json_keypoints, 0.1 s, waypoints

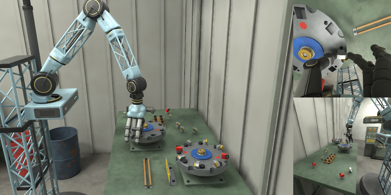R 585 -108 980, 0 -1 -100, -34 -94 1, 27, tips 0 -25 175, 30 94 176, 0 25 177, -30 95 176. Base. Camera 631 -1371 1595, 0 95 -31, 100 -1 -3
{"arm": {"points": [585.3, -106.6, 1100.4, 592.8, -85.7, 980.2, 576.6, -129.7, 980.7], "thumb": [0.0, -25.4, 175.2], "index": [30.3, 94.1, 176.3], "middle": [0.0, 24.8, 177.4], "ring": [-30.3, 95.2, 176.3]}, "base": [0.0, 0.0, 0.000]}

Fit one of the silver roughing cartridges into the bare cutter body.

{"arm": {"points": [585.4, -106.7, 1100.5, 593.5, -84.1, 980.3, 576.1, -131.4, 980.8], "thumb": [0.0, -27.9, 175.3], "index": [30.3, 95.1, 176.1], "middle": [0.0, 27.1, 176.9], "ring": [-30.3, 95.8, 176.2]}, "base": [0.1, 0.0, 0.000]}
